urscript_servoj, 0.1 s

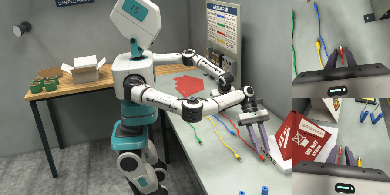R joints 80 39 -84 74 -134 103 -69, 587 -427 52, 12 -63 -77, -98 -18 -1, 32. L joints 92 -7 -107 55 92 -102 -21, 502 55 18, -6 44 -90, 99 15 1, 32. Torso joints 366. Base. Camera 211 -1468 795, -8 92 -39, 99 3 -12
servoj([1.3941, 0.6795, -1.4726, 1.2988, -2.3451, 1.8007, -1.1973]) # right
rq_move(192) # right
servoj([1.5997, -0.1137, -1.8636, 0.9656, 1.6006, -1.7728, -0.3602]) # left
rq_move(190) # left
set_torso([0.366])
set_base([0.000, 0.000, 0.0000])

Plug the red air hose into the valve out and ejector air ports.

servoj([1.3831, 0.6816, -1.4755, 1.3092, -2.3477, 1.7977, -1.1832]) # right
rq_move(206) # right
servoj([1.5988, -0.1139, -1.8640, 0.9653, 1.6002, -1.7723, -0.3600]) # left
set_base([0.000, 0.000, 0.0004])
